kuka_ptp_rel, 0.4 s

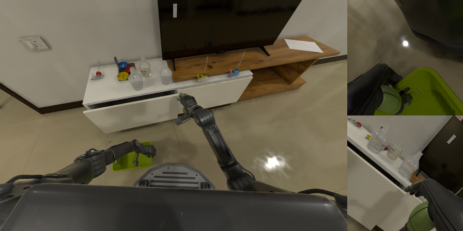R joints 12 7 -28 106 3 -52 10, 522 -30 436, 39 16 -91, 84 35 42, 96, tips 15 -12 123, 21 104 125, 4 106 126, -13 107 122, -28 104 102. L joints 26 21 -74 37 105 -32 -98, 336 187 58, -3 15 -99, -15 98 15, 0, tips 15 -38 124, 21 -51 125, 4 -52 124, -13 -51 122, -27 -51 110. Torso joints 15. Base. Camera 92 3 973, 57 2 -82, 4 -100 0

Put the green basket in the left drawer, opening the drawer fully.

L: PTP_REL {A1 0.21, A2 1.29, A3 -0.96, A4 2.52, A5 -1.01, A6 0.47, A7 2.38}
L: GRIP(0.5)
L: SET_thumb({thumb_x 1.0, thumb_y -7.3, thumb_z -4.2})
L: SET_index({index_x -0.3, index_y 5.5, index_z -2.6})
L: SET_middle({middle_x 0.3, middle_y 2.4, middle_z -0.3})
L: SET_ring({ring_x 0.8, ring_y 2.7, ring_z -0.6})
